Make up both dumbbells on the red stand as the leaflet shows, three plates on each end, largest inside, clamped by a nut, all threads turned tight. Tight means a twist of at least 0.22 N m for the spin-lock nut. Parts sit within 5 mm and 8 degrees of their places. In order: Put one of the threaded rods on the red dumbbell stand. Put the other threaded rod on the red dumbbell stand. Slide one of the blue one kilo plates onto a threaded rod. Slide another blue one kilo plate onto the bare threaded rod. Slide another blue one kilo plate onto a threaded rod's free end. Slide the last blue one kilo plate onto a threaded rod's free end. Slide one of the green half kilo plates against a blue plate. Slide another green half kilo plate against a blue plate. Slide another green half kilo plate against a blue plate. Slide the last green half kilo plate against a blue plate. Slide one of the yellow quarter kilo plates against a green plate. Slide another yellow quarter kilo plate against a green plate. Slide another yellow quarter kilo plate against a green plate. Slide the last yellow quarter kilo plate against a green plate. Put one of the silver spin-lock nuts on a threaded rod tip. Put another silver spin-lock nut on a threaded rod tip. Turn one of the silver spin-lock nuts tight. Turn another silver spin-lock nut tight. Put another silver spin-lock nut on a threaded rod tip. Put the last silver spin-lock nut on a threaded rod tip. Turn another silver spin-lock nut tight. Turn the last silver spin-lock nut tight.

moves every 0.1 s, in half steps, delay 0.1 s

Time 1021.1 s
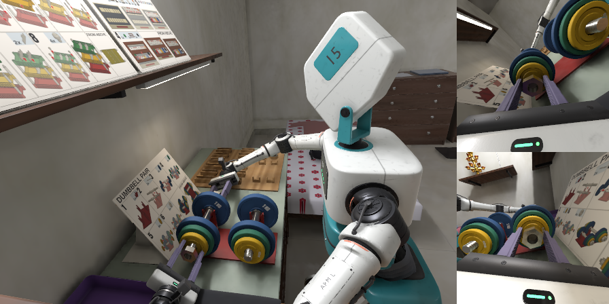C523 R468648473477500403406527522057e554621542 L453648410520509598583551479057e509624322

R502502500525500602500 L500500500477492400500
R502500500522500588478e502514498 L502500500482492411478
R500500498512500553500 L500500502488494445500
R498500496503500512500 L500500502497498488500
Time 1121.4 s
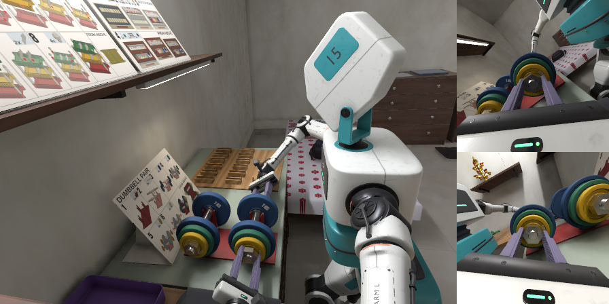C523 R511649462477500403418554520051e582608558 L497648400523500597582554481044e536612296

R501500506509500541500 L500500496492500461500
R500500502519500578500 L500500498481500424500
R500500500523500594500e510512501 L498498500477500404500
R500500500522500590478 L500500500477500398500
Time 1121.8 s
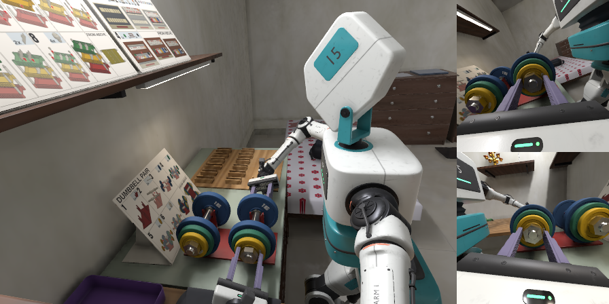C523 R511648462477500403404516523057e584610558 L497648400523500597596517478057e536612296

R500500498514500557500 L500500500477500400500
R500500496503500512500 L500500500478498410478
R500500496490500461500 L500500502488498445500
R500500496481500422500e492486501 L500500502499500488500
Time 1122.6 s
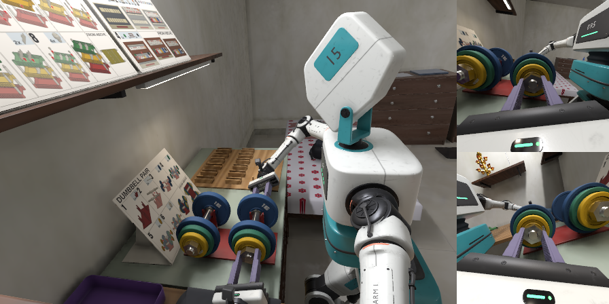C523 R511648462477500403416550520045e583608558 L497648400522500597596483478044e536612296

R500500500508500533500 L500500500523502600500
R500500502518502574500 L500500500522502590512
R500500502523502596500e510510501 L500500498512502555500
R500500500525500602500 L498500496503500512500
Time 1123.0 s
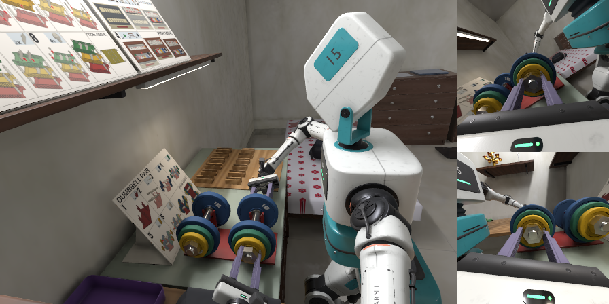C523 R511648462476500403404517523057e584610558 L497648400522500598584551481044e536613296

R498500498525500600500 L500500496492500463500
R500500500522500588478 L502500498481502424500
R500500500512500555500 L500500500477502404500
R500500498503500512500 L500500500477500398500
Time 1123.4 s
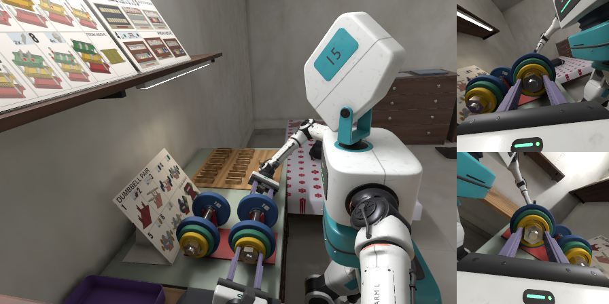C523 R511648462476500403417448520057e586612558 L497648400523500597596517478056e536612295

R500500498492500463500e490490499 L500500500477500400500e496490500
R502502496481500424500 L500500500478500410478
R500502496475500402500 L500500502488500445500
R500502496474500394500e488488499 L502502502497500488500
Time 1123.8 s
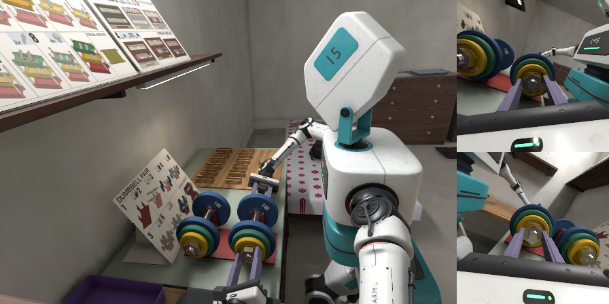C523 R511648462476500403407472523045e585611558 L497647400523500597586453480056e535611296

R500502496474500396500 L500500502508500537500
R500502498478500408512e486482500 L500500500519500576500
R500502500486500443500 L502500500523500596500
R500502502496500486500 L500500500525500602500
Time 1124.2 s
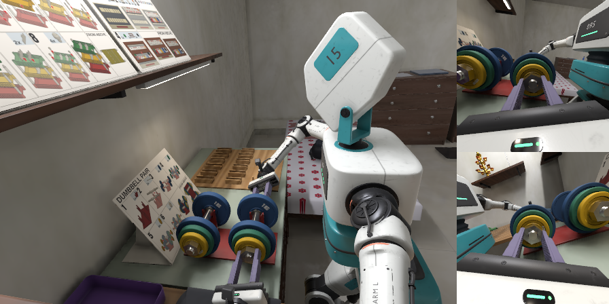C523 R511648462477500403416551520045e583608558 L497648400522500597596483478044e535612296

R500502502508500535500 L500500500525502600500
R500502502518500574500 L500500500522500590513
R500500502523500594500 L500500498514500555500
R500498500523500602500e510512501 L498500496503502512500
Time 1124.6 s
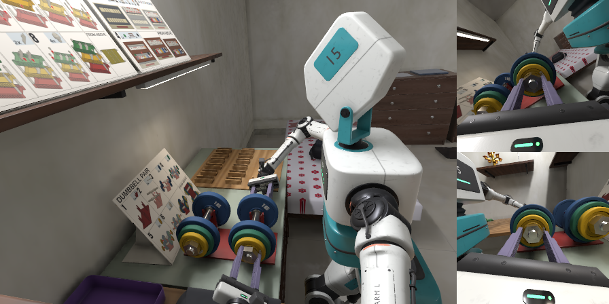C523 R511649462477500403404517523057e584609558 L497648400522500598584552481044e536613295

R500500500523500600500 L497500494492502463500
R500500498522500590478 L499500494483500423500
R500500498514500555500 L500500498477500402500e496490500
R500500498503500512500 L500498502476500396500
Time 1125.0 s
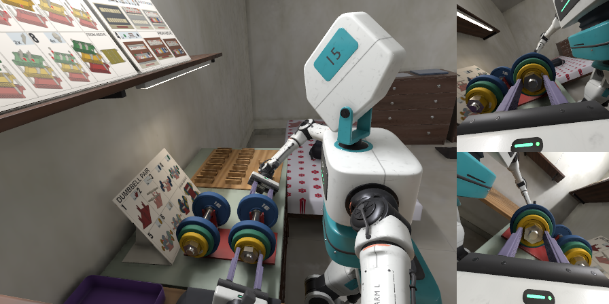C523 R511649462477500403414453521057e586613558 L497648400522500598594527479057e537613295

R500500498490500463500 L500498502477500400500
R500500498481500424500e490484501 L502502500480500410477
R502500498477500402500 L500500500488500445500
R500500498474500396500 L500500502497500488500
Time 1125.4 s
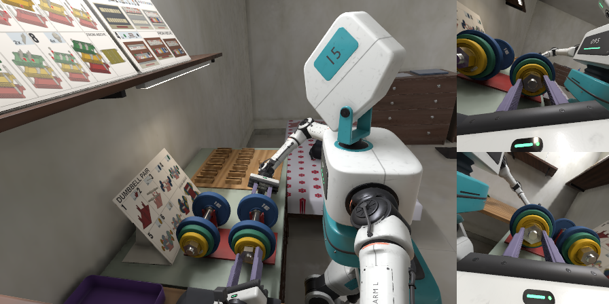C523 R511648462477500403404483523045e585611558 L497648400522500597583448481057e536611296

R500500498475500400500 L500500504508500537500
R500500498478500412512e488486499 L502500502519502576500
R500500502486500445500 L502500502523502598500
R500500504495500489500 L502500502524502604500
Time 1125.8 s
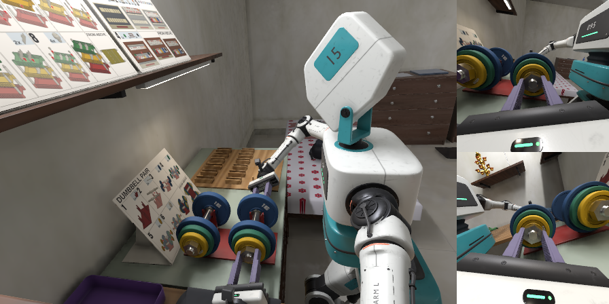C523 R511648462477500403414547521045e583608558 L497648400522500598594473479044e536612296

R500500504506500538500 L502500502523502600500
R500500502519500576500 L500500502520502590513e496502502
R500500500523502596500 L500500500512502555500
R500500500523502602500e508514499 L500500498503502512500
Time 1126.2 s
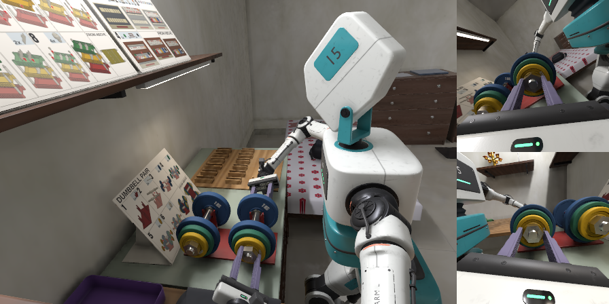C523 R511648462477500403404517523057e584609558 L497648400522500598584552481044e536612295

R500500500525500600500 L500500498492502463500
R498498500522500590478 L500500498481500424500
R500500500514500555500 L500500498477500404500
R500502498503500512500 L500500500477500398500
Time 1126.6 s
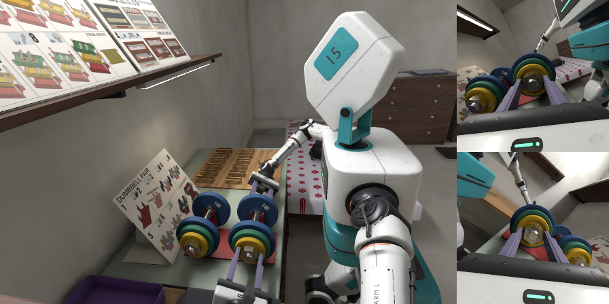C523 R511648462476500403414453521057e586612558 L497648400522500597594526478057e536612296

R500500496490500463500 L500500500477500400500
R500502498481500424500e490484501 L500500500478500410478
R502500498477498404500 L500500502486500445500
R502500498474498396500 L500500502497500488500
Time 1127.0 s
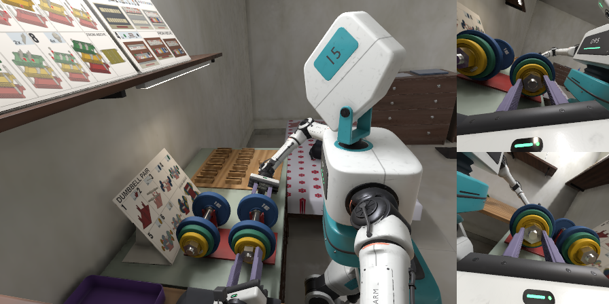C523 R511648462476500403406473523045e585611558 L497648400523500597586453480057e536612296

R500500498475500398500 L500500502510500537500
R500500498478500412500e488486499 L502500502519500576500
R500500498486500447500 L502500502523500596500e498498500
R500500498494500481500 L500500502524502604500
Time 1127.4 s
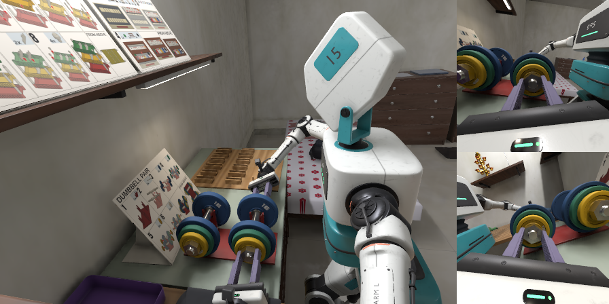C523 R511648462477501403417551520045e583608558 L497648400522500598596483478044e536612296

L500500502523502600500
L500500502520502588500
R498500498498500502500 L500500502512502555500
L500500502504502520500
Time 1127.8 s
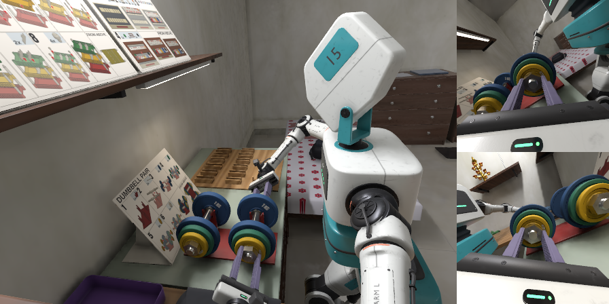C523 R511648462477501403419555520045e583608558 L497648400522500598586547480044e536612296

hold
hold
R500500502498500502512 L500500498500502500513
R500500504501500508500 L500500496499502494500
R500500504509500541500 L500500496492500465500
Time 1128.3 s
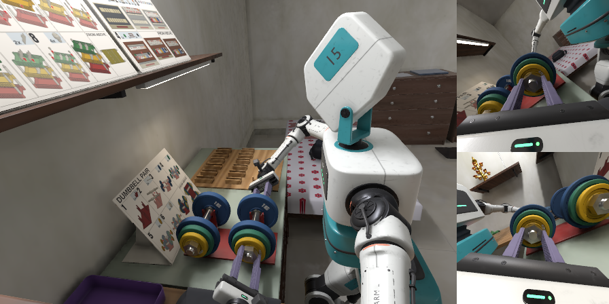C523 R511648462477500403418554520045e583608558 L497648400522500598582554481044e536612296

R500500504517500577500e506512499 L500500496485500433500
R500500504523500598500 L500500496480500410500
R500500502526500604500 L500500498477500400500
R500500500523500600500e510512501 L500500500477500406500
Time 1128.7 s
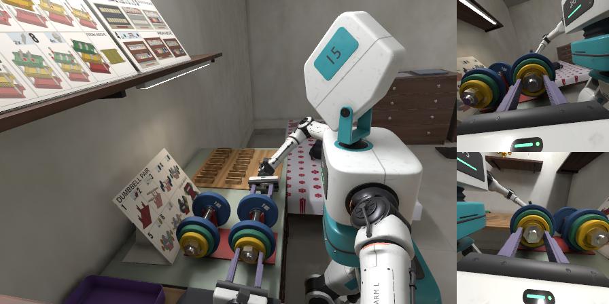C523 R511649462476500403403497523057e584610558 L497648400522500597597502478057e536612296

R500500500520500590478 L500500500481500420500
R498500498512500555500 L500500500489500453500
R500500498503500512500 L500500500496500484478
R500500498492500463500 L500500502
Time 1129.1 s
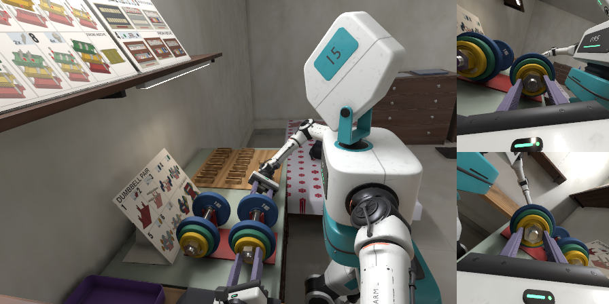C523 R511648462476499403418446520046e586613558 L497648400523500597587455480057e536611296

R502500498481500424500e492486501
R502500496477500402500 L500500502
R500500496474500396500
R500500498475500400500e488488499
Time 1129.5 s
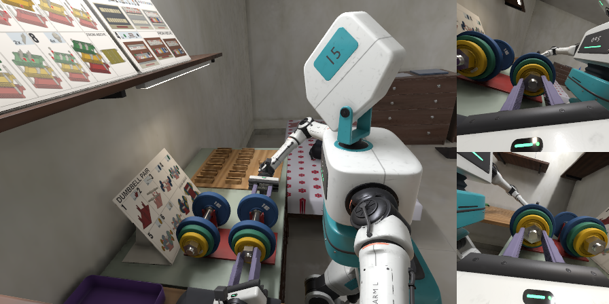C523 R511649462476500403403503524045e584610558 L497648400522500597587454480045e536612296

R500500498476500412512
R498500500484500445500
R498500502495500489500
R498500504508500537500e502504500
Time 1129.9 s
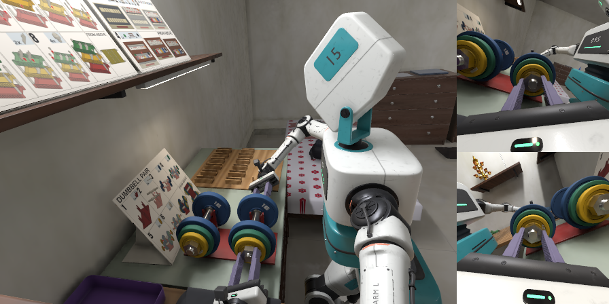C523 R512649462477500403418554520045e583608558 L497648400522500598587454480044e536612296

R498500504517500577500
R500498500523500596500
R502500500526500604500e512512501
R502500500523500602500
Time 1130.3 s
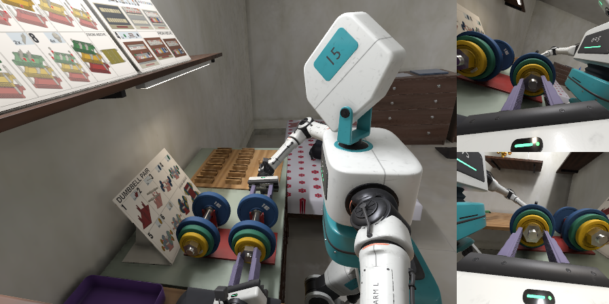C523 R511649462477500403403507523057e584610558 L497648400522500598587454480044e536612296

R500500500520500588478
R500500498512500553500
R500500498503500512500
R500500498492500463500e492488501
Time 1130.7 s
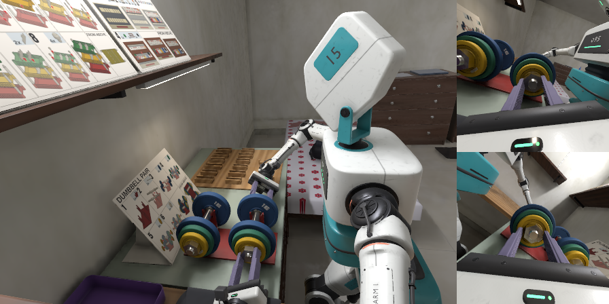C523 R511649462477499403418446520049e586613558 L497648400522500598587454480044e536612296

R502500498481500424500
R502500498475500404500
R500500498474500396500e488486499
R500500498475500400500
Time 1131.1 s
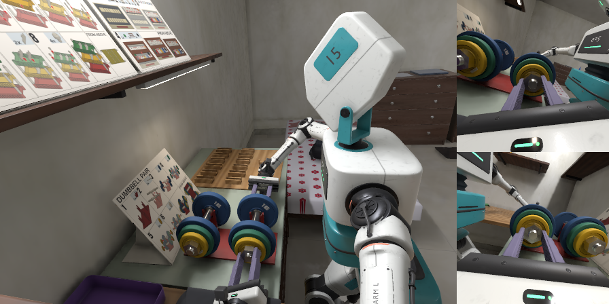C523 R511649462477500403403493523045e584611558 L497648400522500598587454480044e536612296

R500500498478500412512
R500500500486500445500
R500500504494500487500
R500500504506500532500e500502500
